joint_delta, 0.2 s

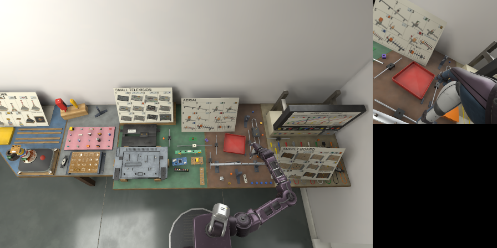R joints 62 69 -63 90 75 -56 35, 538 -348 941, -5 25 -97, 98 -16 -9, 81, tips 13 -10 103, 18 89 104, 3 90 105, -11 90 102, -24 88 86. Torso joints 666. Base. Camera 25 134 2472, 43 -3 -90, -4 -100 1

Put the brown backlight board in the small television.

R580400380470417517534500t500500500i500500500r500500500
